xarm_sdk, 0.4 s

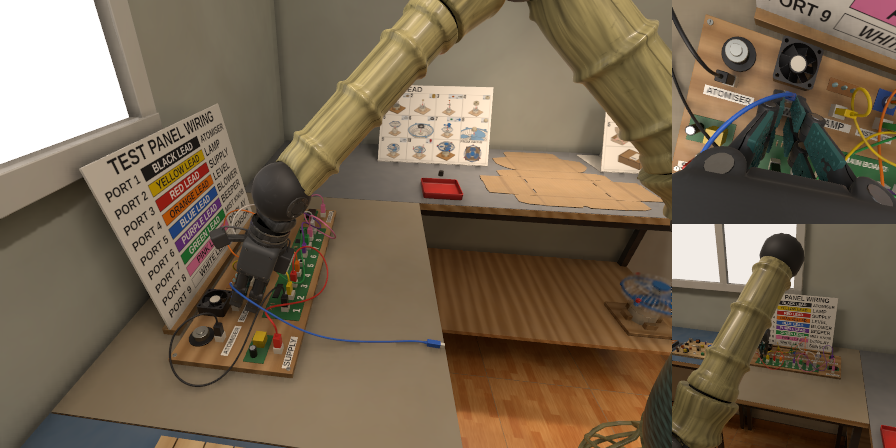R 836 -119 33, 35 2 -93, 5 -100 0, 11. Camera 600 305 462, 15 -85 -51, -98 -17 0
arm.set_servo_cartesian([836.5, -118.9, 33.3, 180.0, -20.8, 2.9])
arm.set_gripper_position(83)

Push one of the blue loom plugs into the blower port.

arm.set_servo_cartesian([835.9, -118.3, 34.8, 180.0, -20.9, 2.9])
arm.set_gripper_position(0)
